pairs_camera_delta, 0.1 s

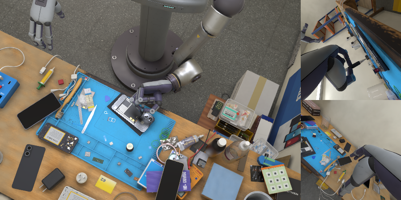R -315 -230 1018, -7 37 93, -28 89 -37, 106, tips 16 -12 136, 28 115 137, 5 116 138, -18 116 134. L -34 49 1122, -34 89 -29, 93 36 0, 0, tips 18 -40 113, 24 -60 114, 6 -32 78, -11 -28 71. Camera 1154, 7 -37 -93

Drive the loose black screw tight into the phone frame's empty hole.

R: position x=+0 y=+0 z=+0 rotation rx=+0.0 ry=+0.0 rz=+0.0 | L: position x=+5 y=+2 z=+0 rotation rx=+1.0 ry=-5.9 rz=-14.8 grip=+1 thumb thumb_x=+0 thumb_y=-9 thumb_z=-8 index index_x=-1 index_y=+8 index_z=-4 middle middle_x=+0 middle_y=+0 middle_z=+1 ring ring_x=+0 ring_y=+0 ring_z=+0
